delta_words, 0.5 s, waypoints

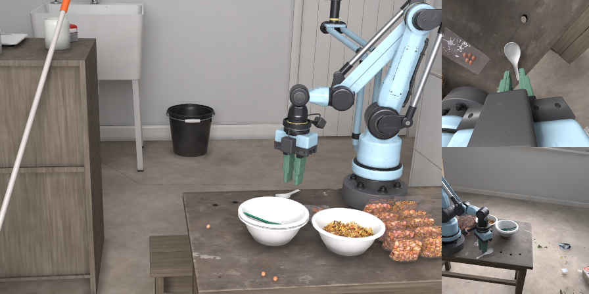R 196 550 1394, -1 100 -1, -79 0 61, 19. Camera 597, 1 32 95, 100 -3 0

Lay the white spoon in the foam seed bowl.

R right 1 down 33 away 3 tipaway 0
